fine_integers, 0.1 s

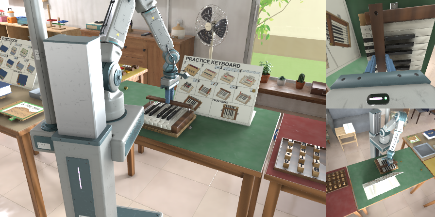R 379 -206 875, 0 0 -100, -95 30 1, 27. Base. Camera -880 -396 1431, 89 16 -43, 18 -98 2
37900,-20611,87517,18604,-25284,-75,2693,0,0,0

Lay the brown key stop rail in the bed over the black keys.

37814,-20652,87009,18615,-25273,-66,0,-4,-1,4
